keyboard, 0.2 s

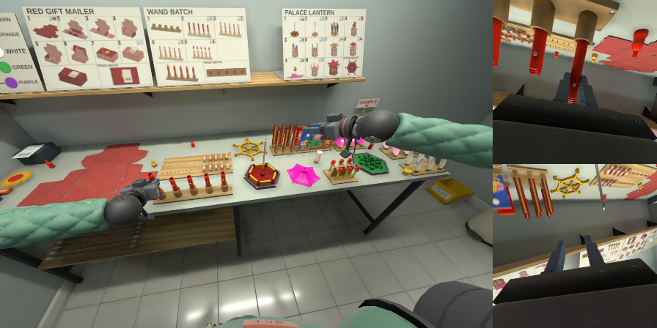R 238 310 550, -57 42 70, -78 0 -63, 36. L -376 493 447, -14 42 90, -99 0 -15, 19. Base. Camera 612, 0 66 75, 100 0 0

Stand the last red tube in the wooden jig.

L> f19 s1 x19
